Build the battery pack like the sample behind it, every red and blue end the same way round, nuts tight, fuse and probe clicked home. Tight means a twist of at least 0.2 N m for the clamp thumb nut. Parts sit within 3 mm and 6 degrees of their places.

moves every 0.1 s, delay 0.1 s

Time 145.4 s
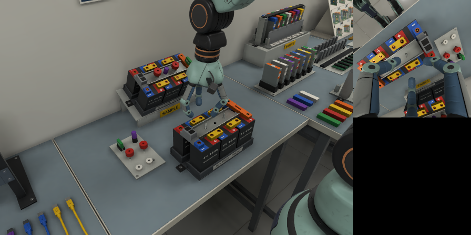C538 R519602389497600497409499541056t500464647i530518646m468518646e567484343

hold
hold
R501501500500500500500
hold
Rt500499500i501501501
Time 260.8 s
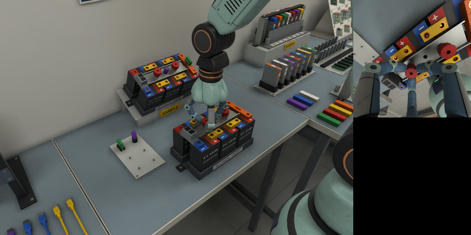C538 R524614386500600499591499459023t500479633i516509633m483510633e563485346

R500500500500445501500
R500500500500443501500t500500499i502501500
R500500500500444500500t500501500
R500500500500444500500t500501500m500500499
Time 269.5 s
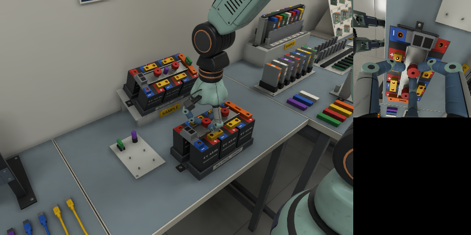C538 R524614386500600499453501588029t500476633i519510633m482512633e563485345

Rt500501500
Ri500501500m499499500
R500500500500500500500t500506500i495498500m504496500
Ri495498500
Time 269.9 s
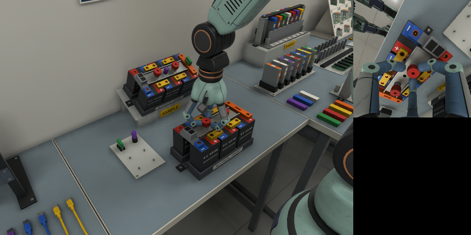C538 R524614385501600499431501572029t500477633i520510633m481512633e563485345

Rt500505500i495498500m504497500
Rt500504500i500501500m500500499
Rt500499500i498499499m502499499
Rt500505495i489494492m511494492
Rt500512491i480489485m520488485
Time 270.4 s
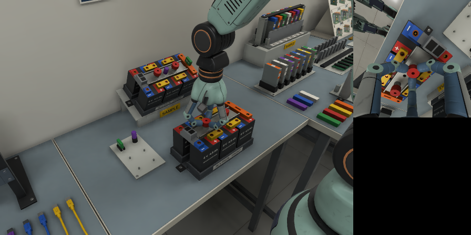C538 R524614385501600499430501572022t500483633i518510633m483510633e563485345

Rt500516488i476486479m524486479
hold
hold
R500499500500523500500t500518487i474486476m526485476
R500499500500546500500t500519486i473485475m527485475
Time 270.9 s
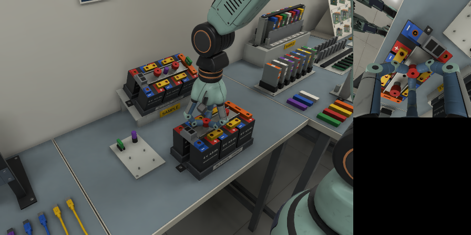C538 R524614386501600499431501572020t500484632i516509632m484509632e563485346

R500499499500555500500i471487474
R500500500501553499500t500519485m523482475
R500500500500541499500i468493473m522478474
R499500500500527500500i466496473m519475475
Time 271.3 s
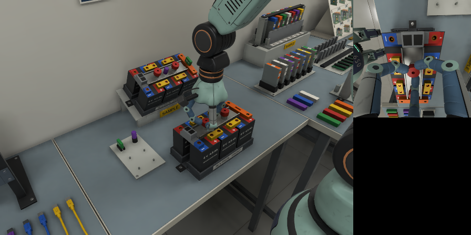C538 R524614385501600499496501600021t500484632i521501632m491515632e563485345

R499499501500521500500
R499500501500492500500i464499473m515471474
hold
Ri463501473m514470473
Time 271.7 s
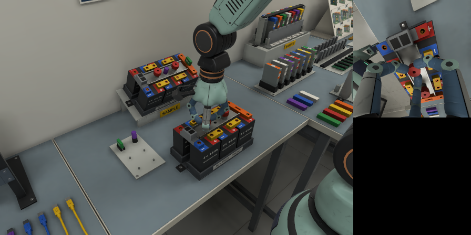C538 R524614385500600498515502599022t500484632i522499632m493517632e564485345

hold
Ri463502473m515469473
R500501501500496500500t500510493i477498486m512482486
R499500501500489500500t500499500i500499500m501500500
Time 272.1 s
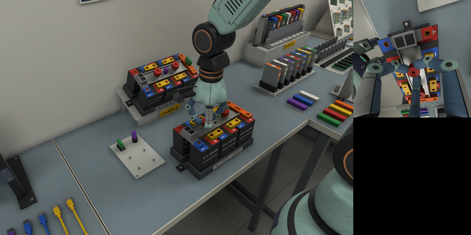C538 R524614385501600499508501600021t500484632i521500632m492516632e563485345

R499501501500488500500t500498500i502501500m499501500
Rt500496500i504502500m497503500
R499495500t500494500i504506500m492502500
R498485500i500508500m491498500
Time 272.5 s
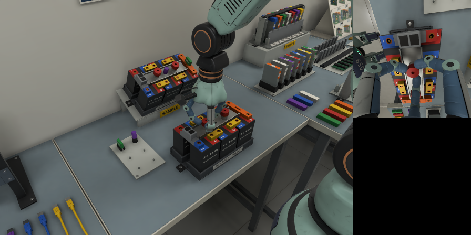C538 R524614386501600499495501600026t500480632i523501632m489517633e563485346

R492479500501500500500t500498500i497507500m493496500
R483477500i496505500m496495500
R478481501i497503500
R480487501500500500500
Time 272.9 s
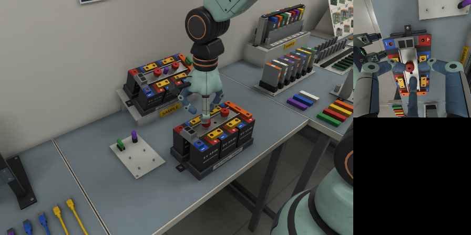C538 R519605386501600500495500600030t500477632i521510632m481513633e566484342

R486493501i499501500m500499500
hold
R499500500
hold
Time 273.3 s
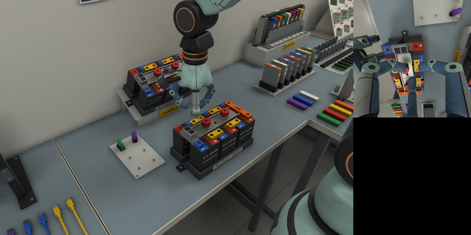C538 R514602387501600500495500600029t500477632i520511632m481512633e564484343

hold
Rt500498502i502501502m498501502
Rt500486511i513508511m487507511
Rt500465516i532518516m468518516
Rt500449512i544526512m456525512
Rt500458503i538522503m461522503
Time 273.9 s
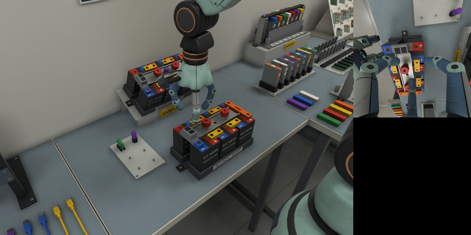C538 R514602387501600500495500600077t500454647i540523647m460523647e564484343

Rt500474497
hold
Rt500496499
hold
Ri501501500
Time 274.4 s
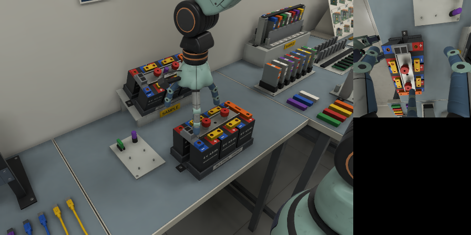C538 R514602387501600500495500600142t500418646i570540647m429541647e564484343

R498501500500501500500t500513501i490494500m510494500
R494502500500502500500t500513500
R492502500500504500500t500511499i491495499m509495499
R491502501500504500500t500506499i491495499m508496499
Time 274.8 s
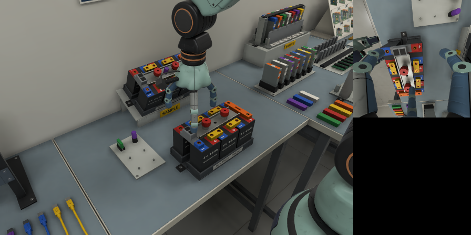C538 R512603387501600500497500600125t500430647i561535647m439535647e563485343

R491503501500504500500t500505500i490495500m509495500
R490503500500505500500t500505500i489494500m510494500
R488504500500506501500t500506500i489494500m510494500
R486504501500507501500t500507500i490494500m510494500
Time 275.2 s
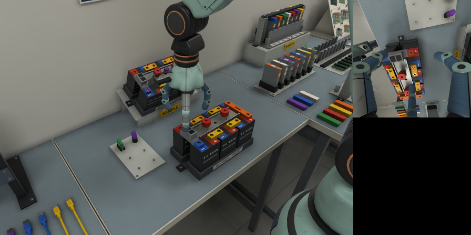C538 R508604387501600500504500600104t500436647i550529647m449529647e560486345

R484505501500508500500t500508500i490494500m510494500
R483505501500508500500t500508500i490494500m510494500
R482506501500508500500t500509500i490494500m510494500
R483505501500508500500t500509500i490494500m510494500
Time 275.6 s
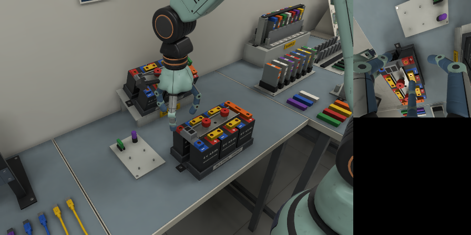C538 R501606388501600500516500599080t500446647i538522647m461523647e556488347

R483505501500508501500t500510500i490494500m511494500
R482505501500509501500t500512500i490494500m511494500
R482506501500509500500t500512500i490494500m511494500
R482506501500509500500t500512500i490494500m511494500
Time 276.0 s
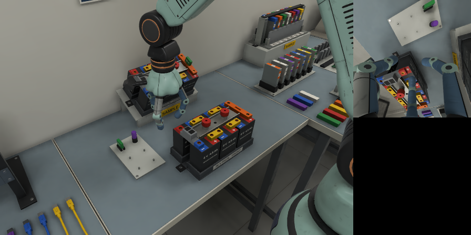C538 R493609389500600499529500596052t500459647i526515647m473516647e550491350

R482505501500508501500t500512500i495497500m505497500
R483505501500508501500t500512500i496498500m505497500
R483505501500509500500t500506500m502499499
R482506501500509500500t500508497i487492494m514492494
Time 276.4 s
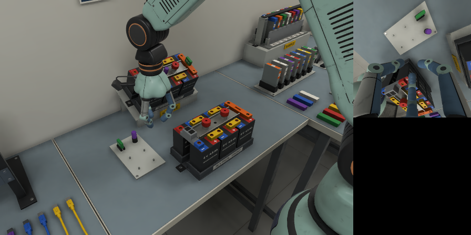C538 R486611389500600499541501591031t500474647i519511647m481511647e545495352

R481506501501508500500t500505500i499499500m501499500
R482506501501509500500t500509497i490494495m510494495
R482505501500509501500t500501501i505503502m494503502
R482505501500508501500t500499501i505503502m495503502
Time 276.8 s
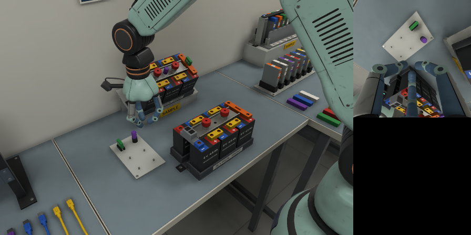C538 R478614390501600500553500585013t500482645i511506644m489506644e539499354

R482505501500508500500
R482505501500509500500
R483505501500509501500
R483506501500508501500
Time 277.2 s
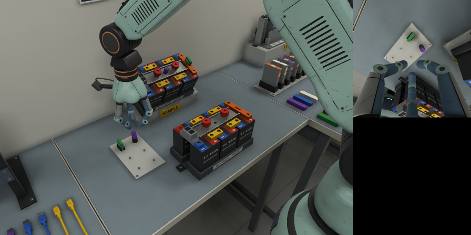C538 R470616391501600499563500577024t500480646i518510646m483510647e533504356

R484506501500507500500
R486508501500507500500
R488509500500506500500
R489510500500505501500
